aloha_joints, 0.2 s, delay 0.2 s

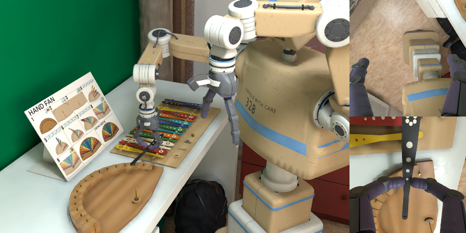R joints 100 54 -111 112 -75 -1 24, 349 -354 809, -1 0 -100, -55 83 0, 8, tips 0 -13 130, 0 11 131. L joints 165 0 -144 84 -51 76 -106, 373 168 1168, 0 0 -100, 0 -100 0, 126, tips 0 75 146, 0 -74 147. Torso joints 439. Base. Camera 887 960 1678, -39 -80 -46, -90 44 0
[2.873, 0.005, -2.513, 1.471, -0.891, 1.334, -1.843, 1.00, 0.000, 0.075, 0.146, 0.000, -0.074, 0.147, 1.747, 0.939, -1.932, 1.956, -1.310, -0.015, 0.413, 0.06, 0.000, -0.013, 0.130, 0.000, 0.011, 0.131, 0.439, 0.000, 0.000, 0.000]

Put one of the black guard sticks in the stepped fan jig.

[2.876, 0.001, -2.513, 1.466, -0.895, 1.340, -1.847, 1.00, 0.000, 0.075, 0.146, 0.000, -0.074, 0.147, 1.752, 0.586, -1.970, 1.648, -1.237, 0.086, 0.160, 0.00, 0.000, -0.007, 0.127, 0.000, 0.002, 0.125, 0.437, 0.000, 0.000, 0.000]
